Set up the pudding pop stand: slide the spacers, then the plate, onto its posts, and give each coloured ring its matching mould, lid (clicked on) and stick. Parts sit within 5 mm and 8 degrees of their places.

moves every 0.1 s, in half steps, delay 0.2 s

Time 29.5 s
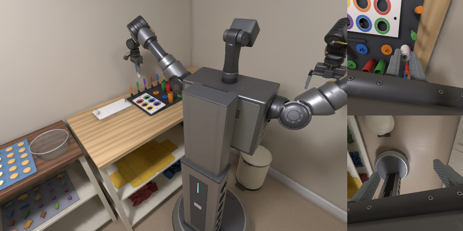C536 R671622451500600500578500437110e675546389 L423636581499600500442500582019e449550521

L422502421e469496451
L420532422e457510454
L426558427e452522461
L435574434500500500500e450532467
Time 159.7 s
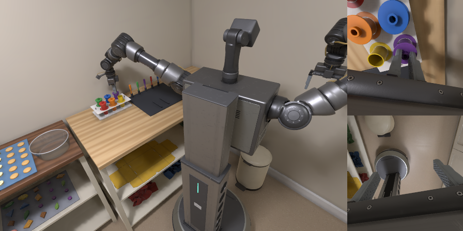C536 R671622451500600500578500437110e675546389 L381661552499600500480499598015e427567508

L496536502
hold
hold
L498524504
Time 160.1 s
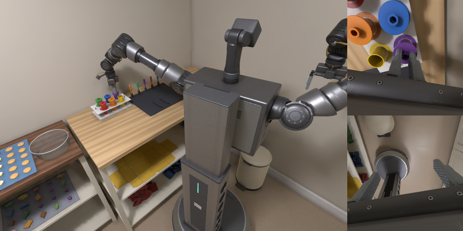C536 R672623450500600500578500437110e676546388 L381661552499600501479499598015e426568508

L500514502
L500506502
L500502502498500498519
L502500500
hold
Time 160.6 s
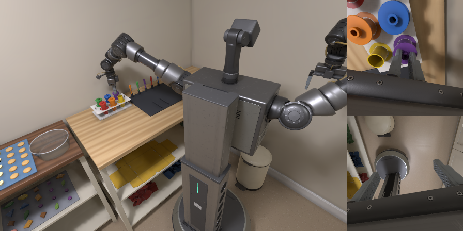C536 R671622451500600500578500437110e675546388 L381661552499600500480500598015e427567508

hold
L500498500
L502488502
L512478503
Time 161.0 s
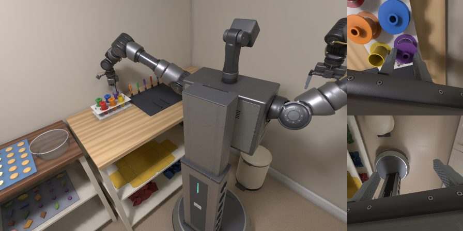C536 R671622451500600500578500437110e675546388 L381661552500600500479500598034e427567508

L545478510
L580488516
L605500524
L615508527e517470492
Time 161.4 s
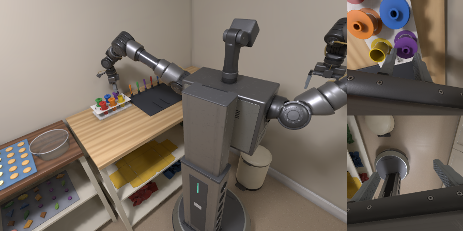C536 R671622451500600500578500437110e675546389 L385658553500600500480500598034e428564507

L617512526
L617514526
L619514526
L619516526
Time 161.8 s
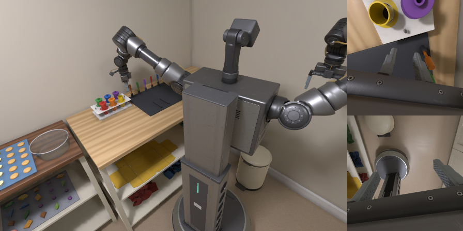C536 R671622451500600500578500437110e675546389 L406659558499600500479500598034e432558506

L617516526
L617516526
L617514526
L619516526
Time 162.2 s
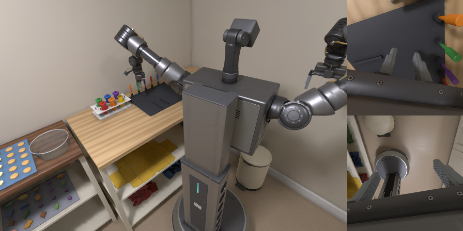C536 R671622451500600500578500437110e675546389 L430662563499600500480500598034e434558509

L617516526
L617516526
L615514527
L617514526e539522566
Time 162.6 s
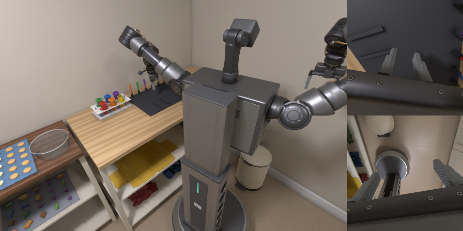C536 R671622451500600500578500437110e675546388 L450665567499600500480500598034e437561518

L617516526e549518569
L619516526e559516570
L617516528e569510567
L617516528e583502566
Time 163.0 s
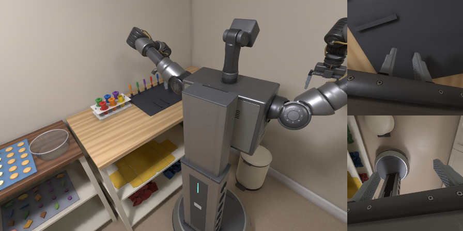C536 R671622451500600500578500437110e675546388 L473668572499600499479500598034e445565531

L615520529e593498563
L611524525
L586526519
L558524512
